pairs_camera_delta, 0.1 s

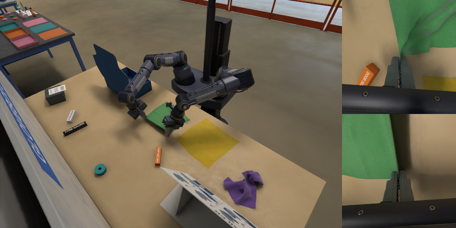R -166 17 1207, 32 46 83, -63 76 -18, 2. L -19 114 1081, -35 78 52, 83 0 56, 2. Base. Camera 1675, -6 -71 -70

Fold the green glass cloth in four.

R: position x=+0 y=+0 z=+0 rotation rx=+0.0 ry=-0.1 rz=+0.0 grip=+3 | L: position x=+1 y=+2 z=+0 rotation rx=-2.3 ry=-2.4 rz=+6.9 grip=-2 | base forward=+0 left=+0 turn_left=+0.0
